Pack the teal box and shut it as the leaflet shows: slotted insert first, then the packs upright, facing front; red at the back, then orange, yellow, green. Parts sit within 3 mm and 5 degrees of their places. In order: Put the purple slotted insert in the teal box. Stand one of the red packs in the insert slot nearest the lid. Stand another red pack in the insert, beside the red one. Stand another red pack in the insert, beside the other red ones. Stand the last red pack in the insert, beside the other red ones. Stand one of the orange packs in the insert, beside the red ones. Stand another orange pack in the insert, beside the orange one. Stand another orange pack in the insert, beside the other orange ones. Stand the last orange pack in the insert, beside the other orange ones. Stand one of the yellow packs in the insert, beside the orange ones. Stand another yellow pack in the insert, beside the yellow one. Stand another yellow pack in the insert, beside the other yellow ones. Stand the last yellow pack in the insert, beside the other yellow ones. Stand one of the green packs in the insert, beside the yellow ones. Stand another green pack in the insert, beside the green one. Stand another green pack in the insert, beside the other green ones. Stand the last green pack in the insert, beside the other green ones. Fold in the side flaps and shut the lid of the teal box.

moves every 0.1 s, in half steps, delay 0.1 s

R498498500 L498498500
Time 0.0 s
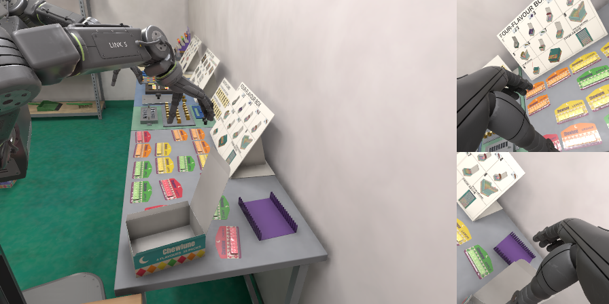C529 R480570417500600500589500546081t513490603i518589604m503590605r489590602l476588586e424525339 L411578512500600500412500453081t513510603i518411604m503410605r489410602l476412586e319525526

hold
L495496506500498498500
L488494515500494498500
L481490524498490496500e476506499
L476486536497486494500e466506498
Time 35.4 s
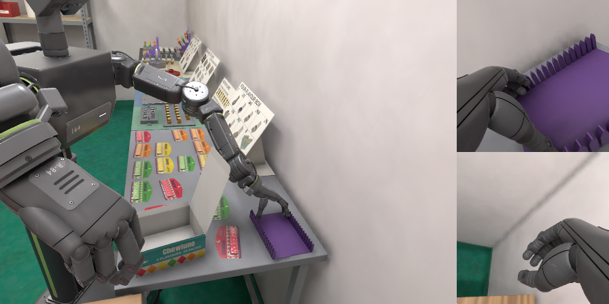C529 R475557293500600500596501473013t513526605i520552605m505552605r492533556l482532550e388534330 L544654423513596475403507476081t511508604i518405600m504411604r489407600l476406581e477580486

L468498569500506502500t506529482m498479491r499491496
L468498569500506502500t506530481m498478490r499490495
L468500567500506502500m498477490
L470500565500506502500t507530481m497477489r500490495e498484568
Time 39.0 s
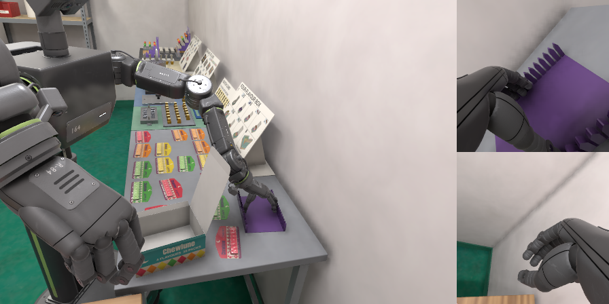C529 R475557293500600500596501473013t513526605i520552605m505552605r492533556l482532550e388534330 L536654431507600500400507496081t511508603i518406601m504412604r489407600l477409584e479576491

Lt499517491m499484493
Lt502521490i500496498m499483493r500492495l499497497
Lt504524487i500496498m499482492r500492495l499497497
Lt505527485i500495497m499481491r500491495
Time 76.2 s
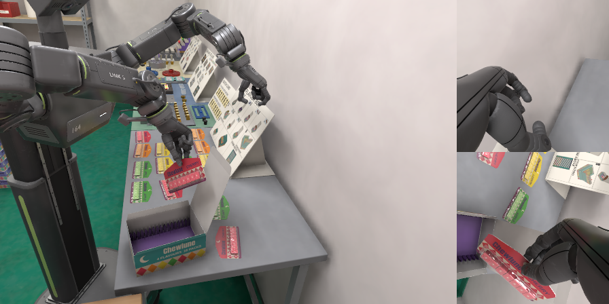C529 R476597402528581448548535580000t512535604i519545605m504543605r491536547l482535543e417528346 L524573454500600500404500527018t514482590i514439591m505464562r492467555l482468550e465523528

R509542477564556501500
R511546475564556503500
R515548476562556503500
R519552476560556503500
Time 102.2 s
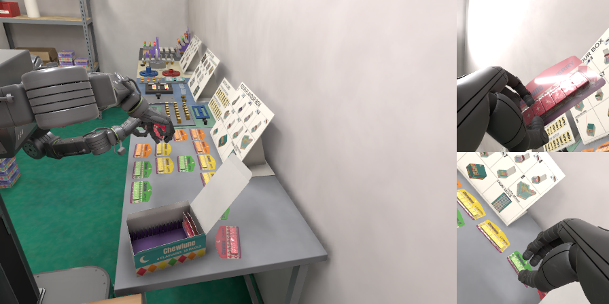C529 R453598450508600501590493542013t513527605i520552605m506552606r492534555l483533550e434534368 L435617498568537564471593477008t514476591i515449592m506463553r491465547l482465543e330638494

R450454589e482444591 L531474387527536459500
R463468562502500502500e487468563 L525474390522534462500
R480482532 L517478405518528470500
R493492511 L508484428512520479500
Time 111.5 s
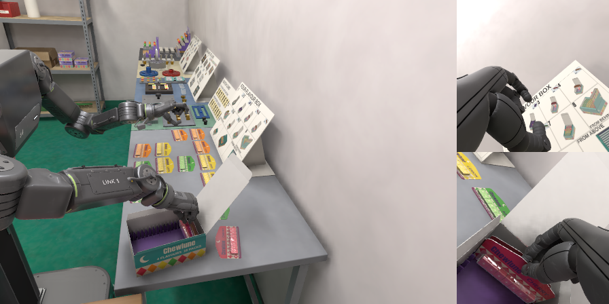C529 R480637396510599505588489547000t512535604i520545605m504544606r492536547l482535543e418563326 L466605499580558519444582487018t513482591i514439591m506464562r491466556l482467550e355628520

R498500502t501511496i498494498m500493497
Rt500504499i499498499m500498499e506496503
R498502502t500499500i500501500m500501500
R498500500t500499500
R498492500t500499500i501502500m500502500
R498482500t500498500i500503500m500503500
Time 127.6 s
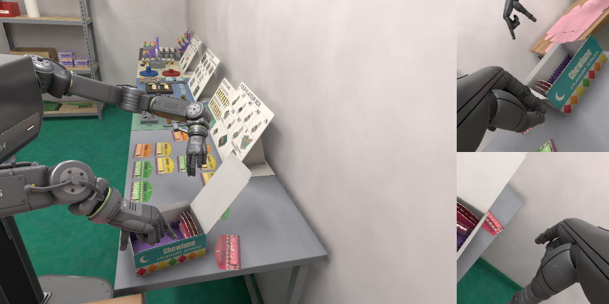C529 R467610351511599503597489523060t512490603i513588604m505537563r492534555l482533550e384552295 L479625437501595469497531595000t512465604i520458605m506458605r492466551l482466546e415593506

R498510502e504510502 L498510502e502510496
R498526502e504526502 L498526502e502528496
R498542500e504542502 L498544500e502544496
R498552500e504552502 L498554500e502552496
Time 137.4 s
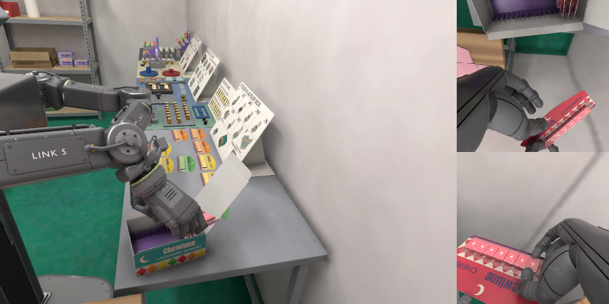C529 R487599349511598519585500448008t516524591i515552592m505537555r491536548l481534544e399549310 L477602366583507445525407526013t513473604i520448605m506448605r492466555l482466549e431581466

L511500491t500497500i500502500m500503500l501501501
L506498497t500495500i500505500m500505500
L504498498m500505500
Lt500495500i500505500m500505500
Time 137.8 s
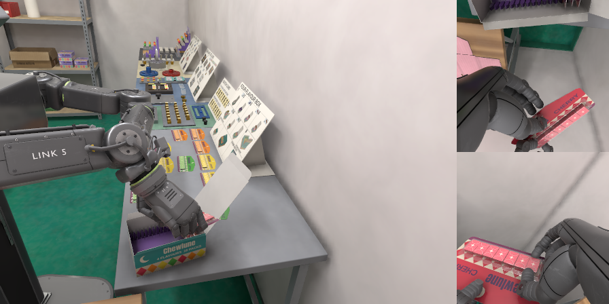C529 R487599349511598519585500448008t515524591i515552592m505537555r491536549l481534544e399549310 L481603364583507444528408529007t513470604i520451605m506451605r492466555l482467550e431582464

Lt500496500i500505500m500505500
Lt500496500i500505500m500505500
Lt500498499i500501499m499501499e500492502
L496498502t501492497i499503498m499503498r500500499l500500499e504454502
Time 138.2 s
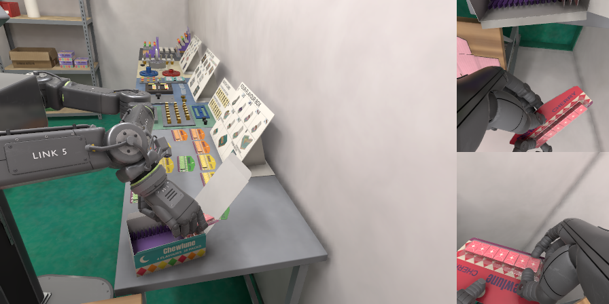C529 R487599349511598519585500448008t515524591i515552592m505537555r491536549l481534544e399549310 L481603363583507444528408529000t513467605i520455606m506456606r492466555l482467550e431582464

Lt501487494i498504497m499505496r500500497l500500498e500416496
Lt502486494i498506497m500506496e495392489
R498496502 Lm500507497l501500498e486386482
Lt501488495r500500498l501500498e475382471
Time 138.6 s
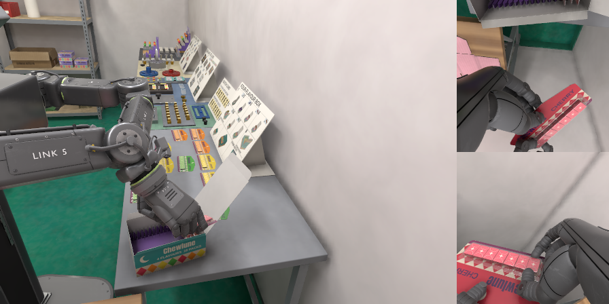C529 R487599349511598519585500448008t515524591i515552592m505537555r491536549l481534544e399548310 L481603363583506444527408530000t513465604i519455605m506456605r492466553l482467548e431565463

Lr500500498e467390458
Li499506498r500500498l500500498e459398449
Le452410440
Rt500502499i500497498 L497498506r500500498l500500498e458430447
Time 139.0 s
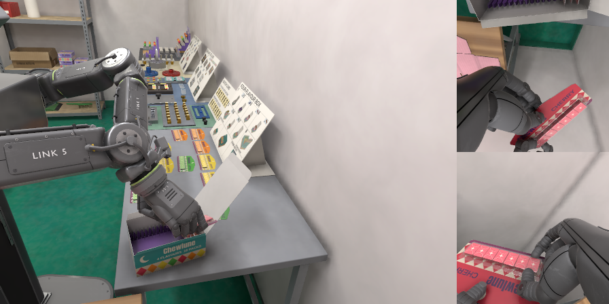C529 R487599349511598519585500448008t515524591i515552592m505537555r491536549l481534544e399549310 L481603363583506444527408530000t513465604i520455605m506456605r492466551l483467546e424546455

R497498506t500501500i500499500 L497498508e475464471
R499494510t500499500i500501500 L497500510e493490491
R501490512t500498500i500502500 Lm498507496r500499498l500499499
R505476513t500497500
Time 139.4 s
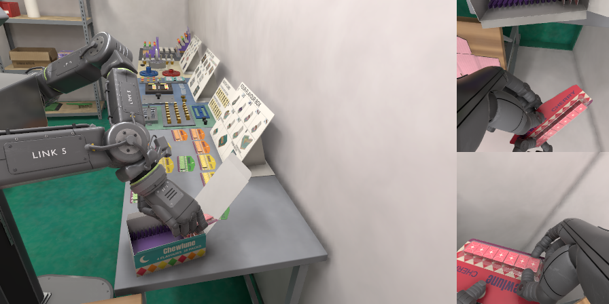C529 R487599350511598519585500448009t515523591i515553592m505537555r491536549l481534544e400548310 L481603364583507444527408529000t513465604i520456605m506456605r492467549l482467544e421541452

R511458513t500497500i500503500
R517450506500498500500t499495500i499507500m500500503r500500502l500500501 L498504504
R526460483498492500500t499497499i499506499m500500505 L499518508500502498500
R526480463496488502500m500500505r500498503l501499504e504502502 L500528514504504498500m500506497r499499499l500499499
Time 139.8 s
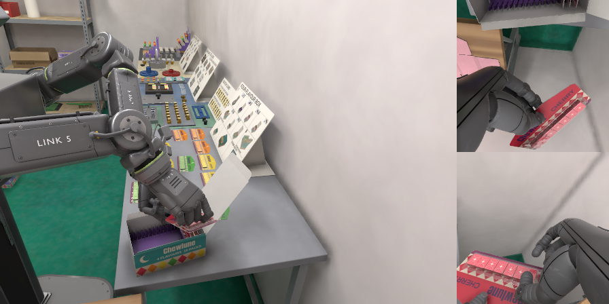C529 R489593351511598519585500448015t514519591i514557592m505537555r491536549l481534544e401546312 L481603364583507444528408529000t513465604i520456605m505457605r492466548l482466543e421541452

R513498459494486501500m500500504r500499504l501499504e497506494 L500524516510510497500
R498506466494486501500m500500503r500499503l500500503 L498514514514514498500
R487508472494484501500r500499502l500500501 L498504514515516494500e459456449
R485510476492484501500r500500501l500500501 L498500514515516494500
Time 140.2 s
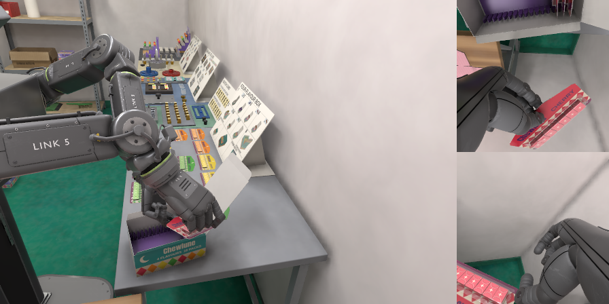C529 R493591345508598517589500455019t514518590i514561591m505537561r491534554l482533548e400547311 L482607366580509440528407523000t513465604i520456605m505457605r491465547l482465542e421541451

R487512476492484501500r500500501 L498502518515516494500e454466442
R489512477494486501500r500500501 L498502518517516496500e474482467
R487514474494482501500 L496504520521518496500e493494493
R483516474492480503500l501500501 L498502522527522495500e500496502
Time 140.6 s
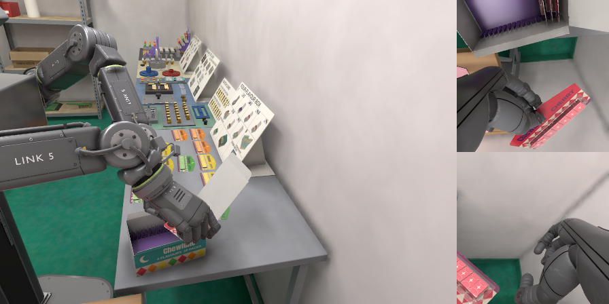C529 R490593339506599513593499464019t514518590i514561591m505537562r491534555l482533549e397549308 L482608368574512433526404512000t513465604i520456605m505457605r491465547l482465542e414535443

R477518471490478503500 L499500524529524493500e501498506
R475518471490476503500 L499498524529526491500e503500506
R472522465490474503500 L499498524533530490500e503500508
R465528456487468505500 L499496530544542487500e505502511
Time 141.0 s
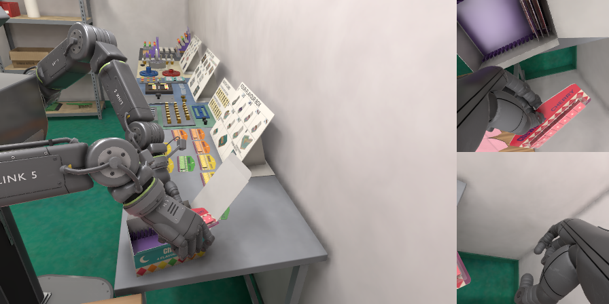C529 R487597334503600508597499477019t514518590i514561591m505537562r491534555l482533550e394552304 L481609371564521426523403492000t513465604i520456605m505457605r491465547l482465542e414534444

R461532453485468504500 L498494534552552486500e508504515
R466528460490476503500 L496492534558556484500e512508517
R475518473494488501500 L496492532560558483500e516514516
L496492532560558483500e519518514
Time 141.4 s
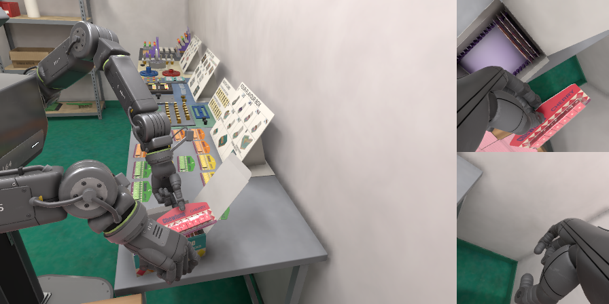C529 R481603325500600501600500497019t514518590i514561591m505537562r491534555l482533550e386557298 L480609377540544419504411454000t513465604i520456605m505457605r491465547l482465542e415534448

L495494530560558483500e517522510
L493496529560558483500e517524506
L491498525560560483500e516526502
L489498523560560483500e516526498
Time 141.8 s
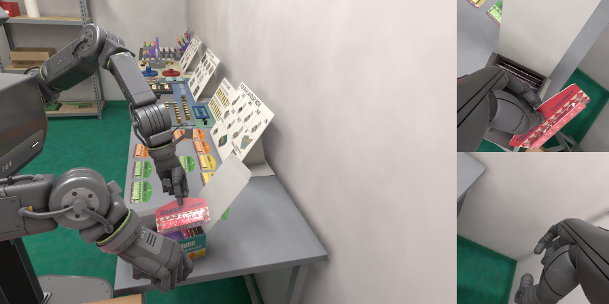C529 R480604324500600500600500498019t514518590i514561591m505537562r491534555l482533550e386557298 L479609383518570431474436428000t513465604i520456605m505457605r491465547l482465542e418537450

L487500523560558483500t500488495r500499500e515526496
L487504523560558483500e515528496
L485508522560558483500e514530498
L487512525560558483500e514530498
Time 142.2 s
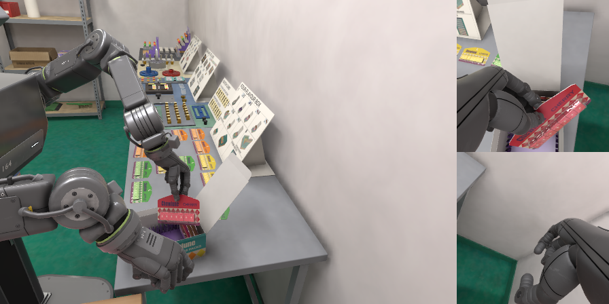C529 R480604324500600500600500497019t514518590i514561591m505537562r491534555l482533550e386557297 L477610387506589454444465425000t512465604i520456605m505457605r491464547l482465542e420540449

L489516525558558482500e516532500
L497520524556556484500e520540504
L503520523548548487500e520540504
L512516519535534490500e516534504
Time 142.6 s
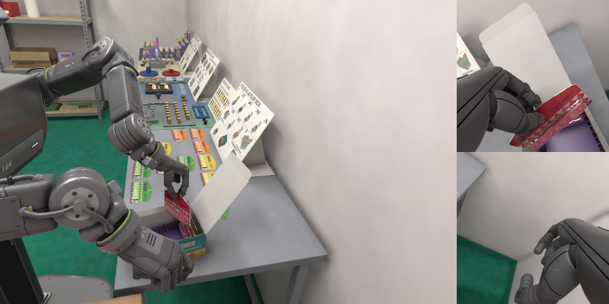C529 R480604324500600500600500497019t514518590i514561591m505537562r491534555l482533550e386557298 L475613392505599488417497444000t512465604i520456605m505457605r491464547l482465542e422545450

L512512515521520492500e510524501
hold
hold
L498498502500500500500
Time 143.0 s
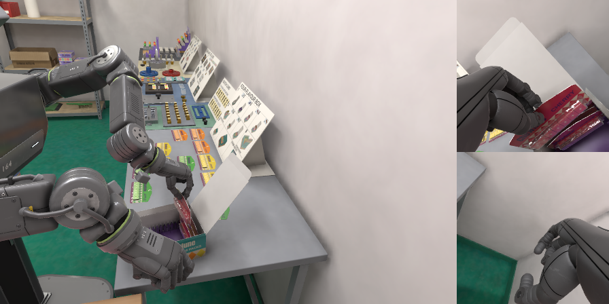C529 R480604324500600500600500497019t514518590i514561591m505537562r491534555l482533550e386557298 L478615395509600504410510458000t512465604i520456605m505457605r491464547l482465542e425549451

hold
hold
L498510502502504500500e508520499
L498522500506506503500e512536499
L498528500506508503500
